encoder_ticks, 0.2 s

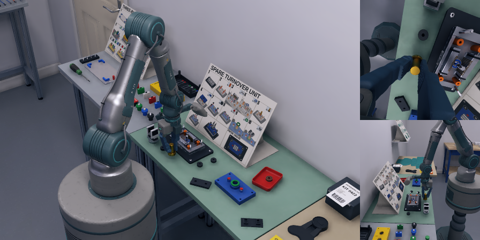R joints -9 32 132 -1 16 112, 415 63 910, 0 0 -100, 98 -21 0, 19. Torso joints 260. Base. Camera -745 -1081 2218, 59 56 -58, 68 -74 -2
1942,2412,3553,2040,2229,3326,19,260,0,0,2048

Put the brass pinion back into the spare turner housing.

1949,2391,3491,2043,2312,3317,0,260,0,0,2048
